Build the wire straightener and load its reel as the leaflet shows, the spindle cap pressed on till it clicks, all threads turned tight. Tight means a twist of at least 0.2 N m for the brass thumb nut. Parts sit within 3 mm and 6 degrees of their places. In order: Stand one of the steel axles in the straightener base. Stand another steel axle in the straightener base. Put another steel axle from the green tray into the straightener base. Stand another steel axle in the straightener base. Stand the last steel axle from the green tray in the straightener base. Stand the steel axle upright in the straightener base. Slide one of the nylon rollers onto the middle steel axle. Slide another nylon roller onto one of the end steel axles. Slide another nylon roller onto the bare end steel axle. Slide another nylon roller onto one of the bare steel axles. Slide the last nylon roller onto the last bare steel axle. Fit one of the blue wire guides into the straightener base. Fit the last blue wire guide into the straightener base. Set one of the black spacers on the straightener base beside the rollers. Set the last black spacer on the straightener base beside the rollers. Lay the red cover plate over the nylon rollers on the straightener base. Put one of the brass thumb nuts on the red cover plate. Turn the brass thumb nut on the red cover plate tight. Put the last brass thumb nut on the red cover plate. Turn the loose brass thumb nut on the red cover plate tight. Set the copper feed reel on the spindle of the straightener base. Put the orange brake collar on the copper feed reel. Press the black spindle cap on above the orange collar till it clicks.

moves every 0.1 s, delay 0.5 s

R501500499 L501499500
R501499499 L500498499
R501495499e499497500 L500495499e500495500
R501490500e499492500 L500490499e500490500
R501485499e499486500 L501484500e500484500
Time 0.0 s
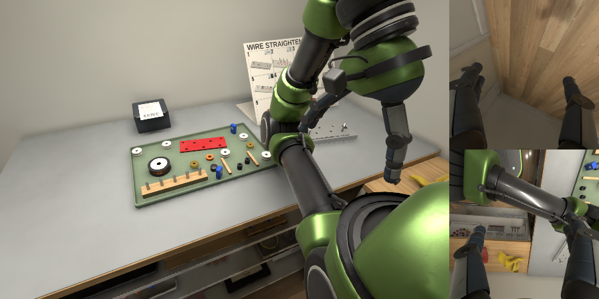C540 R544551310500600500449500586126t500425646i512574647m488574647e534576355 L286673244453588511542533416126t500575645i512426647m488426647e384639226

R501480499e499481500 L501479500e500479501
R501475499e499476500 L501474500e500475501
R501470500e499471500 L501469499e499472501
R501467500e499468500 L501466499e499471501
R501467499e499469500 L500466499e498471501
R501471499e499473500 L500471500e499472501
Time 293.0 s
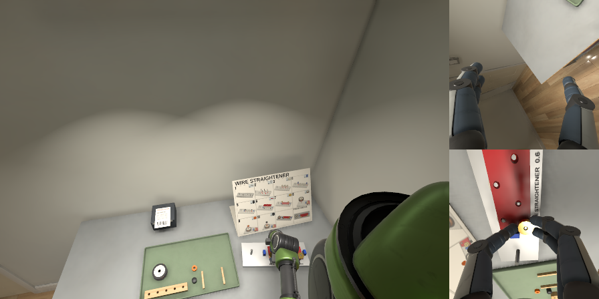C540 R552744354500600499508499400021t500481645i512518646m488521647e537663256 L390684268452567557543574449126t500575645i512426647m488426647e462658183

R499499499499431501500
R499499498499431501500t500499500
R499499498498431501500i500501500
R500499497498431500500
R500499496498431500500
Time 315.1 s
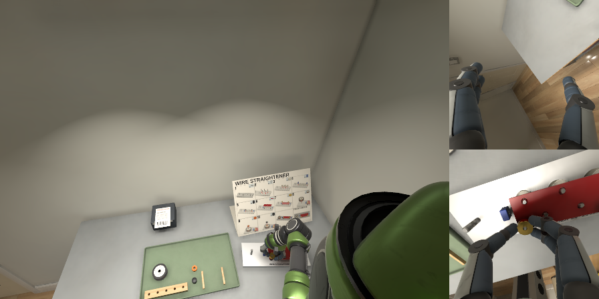C540 R551745354501600499597499474017t500482645i512515646m488517646e541662272 L390684268452567557543574449126t500575645i512426647m488426647e462658182

R500498499502546499500t500506498i500496499m500496498
R500497500502529500500t500501500i500499500m500499500
R499496499501509500500t500499500i500501500m500501500
R499496499500487499500t500498500i500502500m500502500
R499497499500470499500t500497500i500503500m500503500
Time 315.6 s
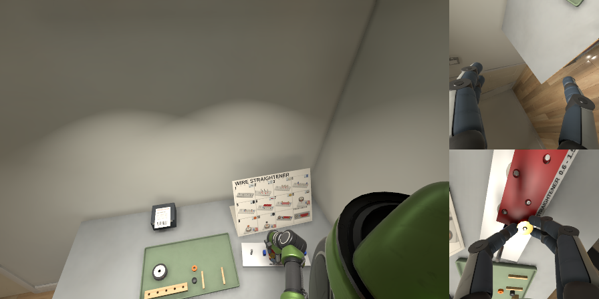C540 R551745354500600498530498405017t500482645i512515646m488516646e537663257 L390684268452567557543574449126t500575645i512426647m488426647e462658182

R500499499500455499500m500503500
R500499500500445500500
R500499500500438501500
R500499501500433501500
R500499500500430501500i500501500m500501500
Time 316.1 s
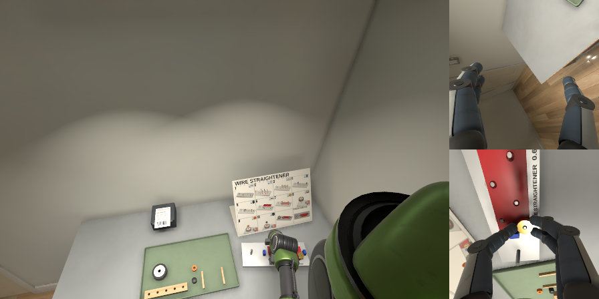C540 R551745354500600499508499400021t500480645i512518646m488518647e537663256 L390684268452567557543574449126t500575645i512426647m488426647e462658183

R500499499500429501500i500502500
R500499499499429501500t500499500m500501500
R500499498499429501500
R500499498498429501500i500501500
R501499498498429500500
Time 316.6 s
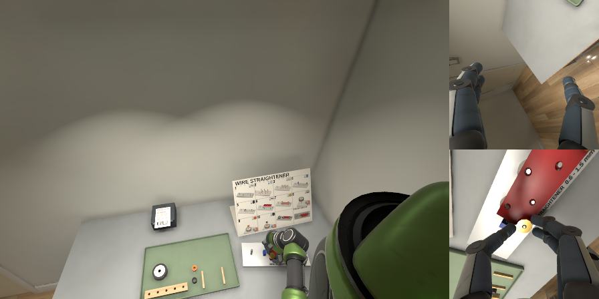C540 R551745354502600499578498437025t500478645i512519646m488521647e539663266 L390684268452567557543574449126t500575645i512426647m488426647e463658183

R501499498498429500500
R501500498498431499500t500503500i500497500m500496500
R501500498498443499500t500505500i500495500m500495500
R500500498498460499500m500495500
R500500498499477500500t500505500i500495500m500495500
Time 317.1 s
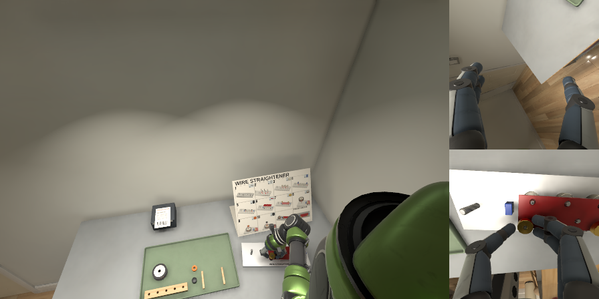C540 R551745354501600501597499524027t500477645i512521646m488522647e543661279 L390684268452567557543574449126t500575645i512426647m488426647e462658182

Rt500501500i500499500m500499500
Rt500504498i500496498m500496498
Rt500508496i500493497m500493497
Rt500511496i500491497m500491497
hold
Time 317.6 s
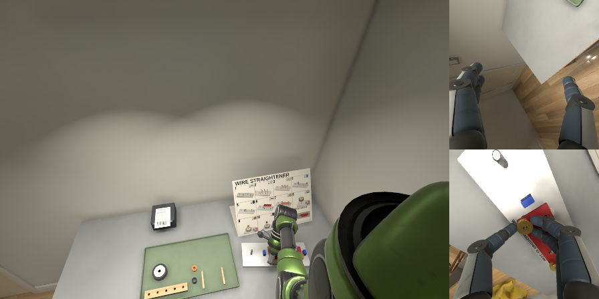C540 R551745353500600500539500592021t500481646i512518647m488518647e543659290 L390684268452567557543574449126t500575645i512426647m488426647e463658182

R500499499500507500500
R500499499500521500500
R500499500500538500500
R499499500501552500500
R499499500501561500500
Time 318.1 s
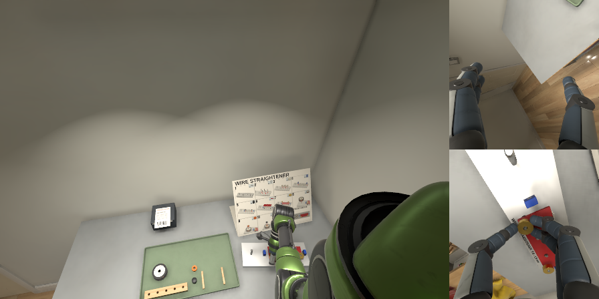C540 R551745353500600500534500594018t500482645i512517646m488517646e543658290 L390684268452567557543574449126t500575645i512426647m488426647e462658182

R499499500501564500500
R499499500500566500500
R499499500501566500500
R500499500501566500500
R500499499501566501500
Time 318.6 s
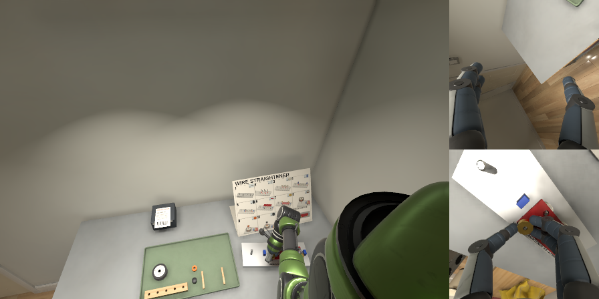C540 R551745353501600500570499571018t500482645i512517646m488517647e544659288 L390684268452567557543574449126t500575645i512426647m488426647e463658182

R500499499501566501500
R500499499501566500500
R500499500501565500500
R500499500502564499500
R500499499502561499500
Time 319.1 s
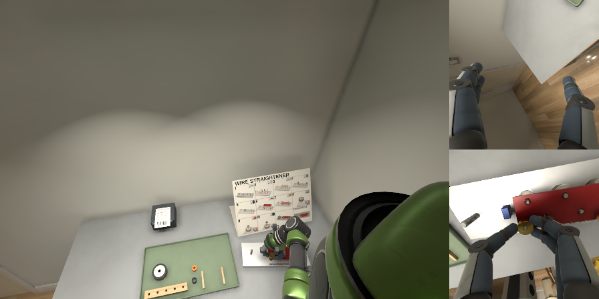C540 R551745354501600499597499475018t500482645i512517646m488517647e541662272 L390684268452567557543574449126t500575645i512426647m488426647e462658183

R500499499502556499500
R500498499502545499500t500506498i500495498m500495498
R500497500502528500500t500501500i500499500m500499500
R499497500501507499500t500499500i500501500m500501500
R499497499500485499500t500498500i500502500m500502500
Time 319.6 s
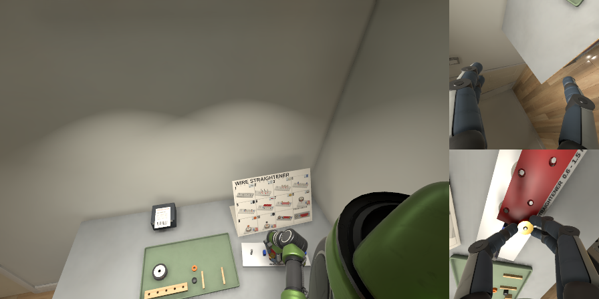C540 R551745354500600498545498411018t500482645i512517646m488517647e538663261 L390684268452567557543574449126t500575645i512426647m488426647e462658183

R499498498499467499500t500497500i500503500m500503500
R500499499499453500500m500503500
R500500500500444500500m500503500
R500500500500437501500t500499500
R499499500500433501500t500499500
